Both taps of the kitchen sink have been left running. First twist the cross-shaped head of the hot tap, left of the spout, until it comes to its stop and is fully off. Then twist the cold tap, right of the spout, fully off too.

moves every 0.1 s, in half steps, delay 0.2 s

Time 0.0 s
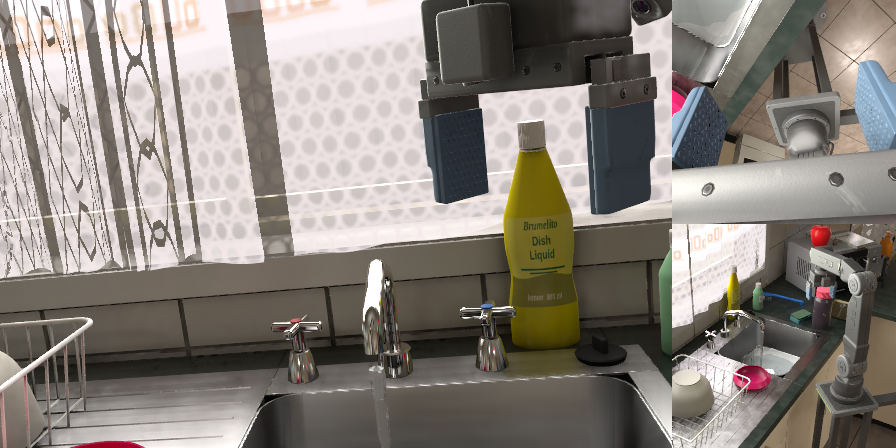C511 R527522352500600500561500421094

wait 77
R491506518500492500476
R482512540502484501500
R473518563503476499500
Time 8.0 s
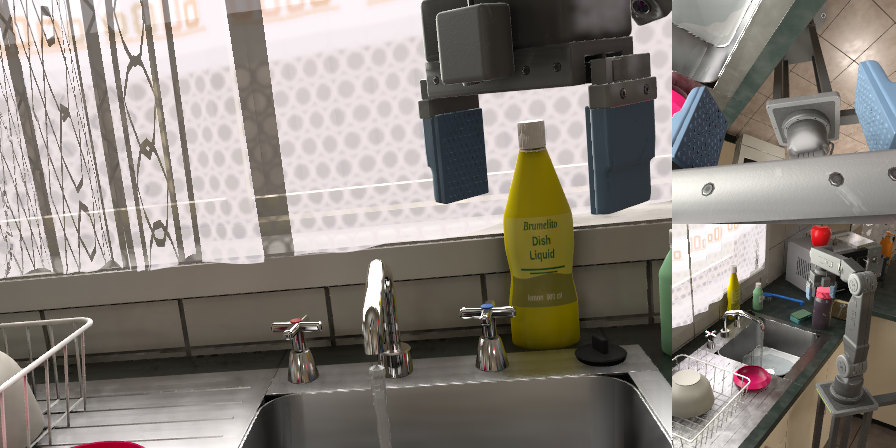C511 R527522353500600500563500422094

R465518579504470497500
R456516592503466499500
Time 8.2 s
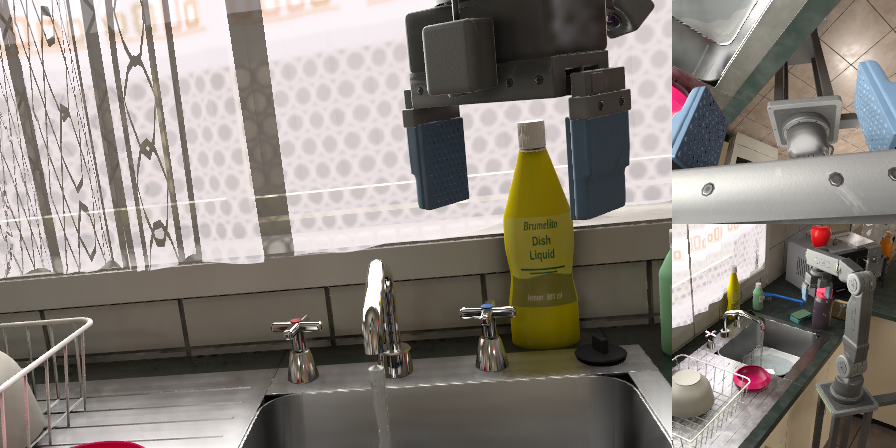C511 R524524359500600501569501428085

R451512599504466500500
R450510600504466500500
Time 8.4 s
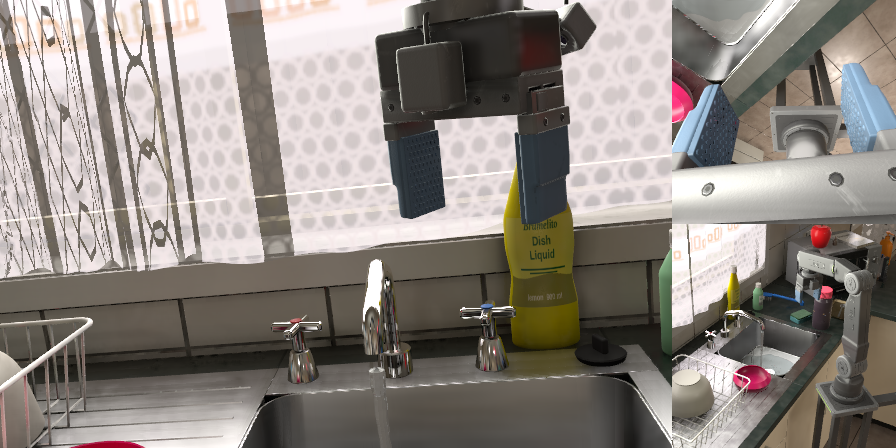C511 R521525366501600502576500435071

R450508600505466498500
R450508600504466497500
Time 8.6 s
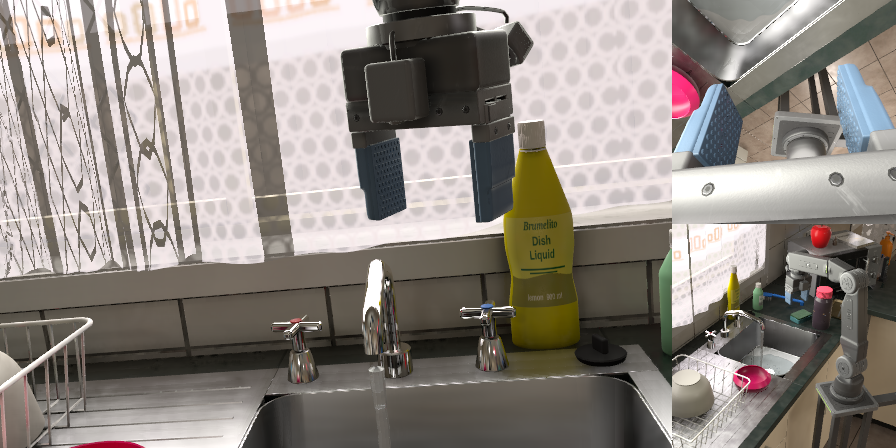C511 R516527377500600503583501445070

R449508602504466497500
R451508603505466498500
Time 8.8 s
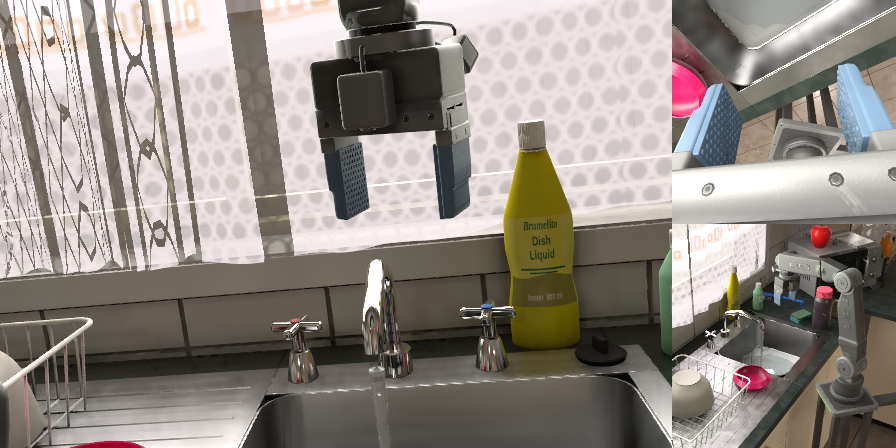C511 R509528390501600504591501458070

R452508601505464498500
R452512601504466497500
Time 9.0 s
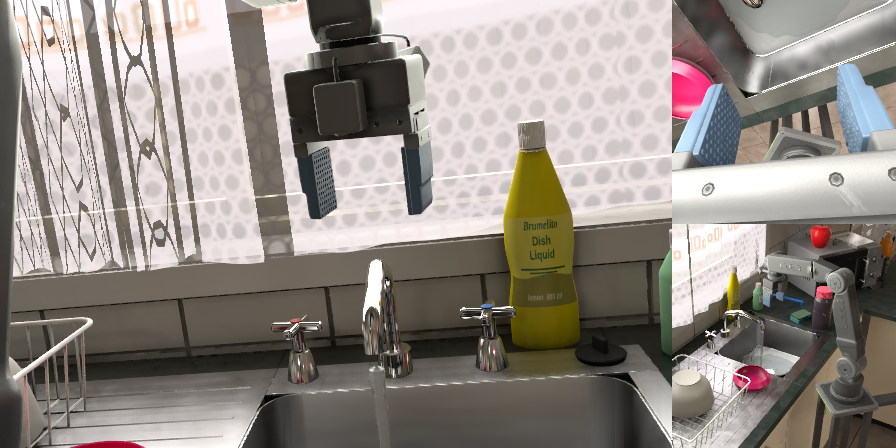C511 R504528401501600506595501470070

R452516601504466497500
R455522600504466497500
